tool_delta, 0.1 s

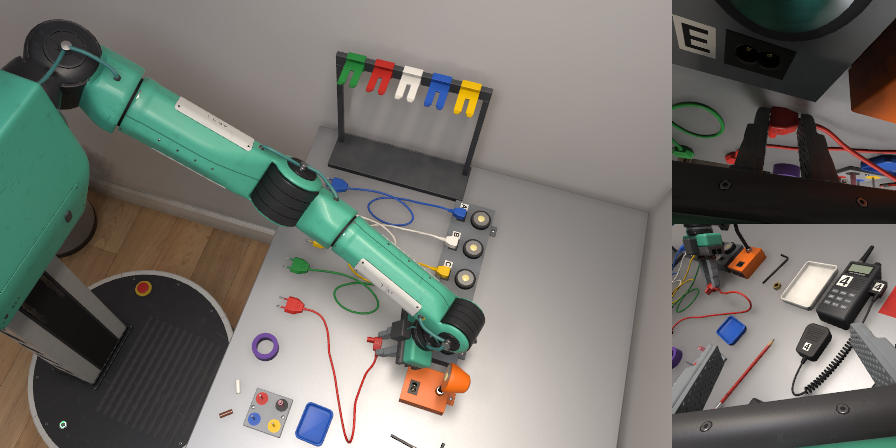R -151 1091 -37, 71 47 52, 45 27 -85, 110. L 67 1234 365, -57 82 9, -16 0 -99, 24. Camera 1257, -2 89 45, 100 2 0

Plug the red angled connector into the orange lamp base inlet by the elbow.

R500500500500500500500 L493497492499502504476
